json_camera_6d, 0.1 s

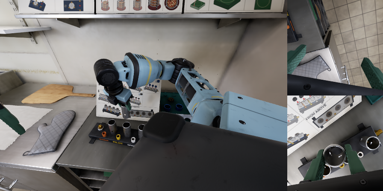R -90 52 504, 16 61 77, 87 29 -41, 39. L -314 103 192, 0 81 59, -57 48 -66, 110. Base. Head -55 36. Camera 537, 0 -81 -59
{"right": {"position": [-0.090, 0.052, 0.504], "rotation": [0.473, -0.736, 0.484, 0.866, 0.288, -0.409], "gripper": 0.039}, "left": {"position": [-0.314, 0.103, 0.192], "rotation": [0.820, 0.340, -0.462, -0.573, 0.482, -0.663], "gripper": 0.110}, "base": [0.000, 0.000, 0.000], "head": [-0.960, 0.629]}

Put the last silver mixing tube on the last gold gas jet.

{"right": {"position": [-0.151, 0.054, 0.496], "rotation": [0.451, -0.742, 0.497, 0.880, 0.277, -0.386], "gripper": 0.029}, "left": {"position": [-0.314, 0.104, 0.192], "rotation": [0.820, 0.339, -0.462, -0.573, 0.483, -0.662], "gripper": 0.110}, "base": [0.000, 0.000, 0.000], "head": [-0.958, 0.629]}
